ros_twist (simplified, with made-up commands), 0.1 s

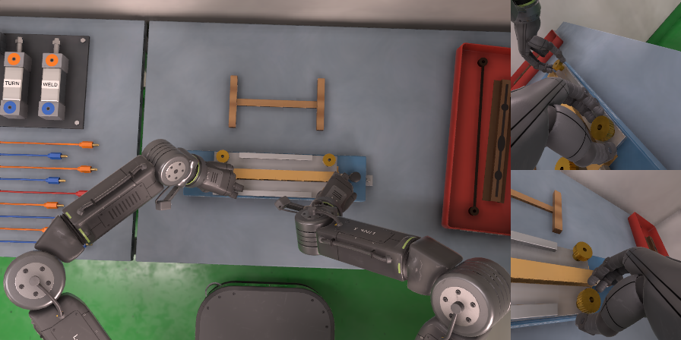R 489 -114 70, -1 1 -100, 81 -59 -1, 35, tips 12 15 104, 20 63 105, 6 63 105, -8 34 55, -18 33 50. L 490 118 69, 0 2 -100, 19 98 2, 34, tips 13 -16 104, 20 -63 105, 5 -62 105, -8 -34 55, -18 -33 49. Base. Camera 404 35 1240, 11 1 -99, 3 -100 0

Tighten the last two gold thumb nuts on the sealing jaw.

right_twist: {linear: {x: 0.007, y: -0.004, z: -0.006}, angular: {x: -0.01, y: -0.04, z: 1.87}}
right_gripper: {position: 0.026}
right_thumb: {thumb_x: 0.000, thumb_y: 0.000, thumb_z: 0.000}
right_index: {index_x: 0.000, index_y: 0.000, index_z: 0.000}
right_middle: {middle_x: 0.000, middle_y: 0.000, middle_z: 0.000}
right_ring: {ring_x: 0.000, ring_y: 0.000, ring_z: 0.000}
right_little: {little_x: 0.000, little_y: 0.000, little_z: 0.000}
left_twist: {linear: {x: 0.006, y: -0.015, z: -0.018}, angular: {x: -0.01, y: 0.00, z: 1.84}}
left_gripper: {position: 0.026}
left_thumb: {thumb_x: 0.000, thumb_y: 0.000, thumb_z: 0.000}
left_index: {index_x: 0.000, index_y: 0.000, index_z: 0.000}
left_middle: {middle_x: 0.000, middle_y: 0.000, middle_z: 0.000}
left_ring: {ring_x: 0.000, ring_y: 0.000, ring_z: 0.000}
left_little: {little_x: 0.000, little_y: 0.000, little_z: 0.000}
cmd_vel: {linear: {x: 0.000, y: 0.000}, angular: {z: 0.00}}
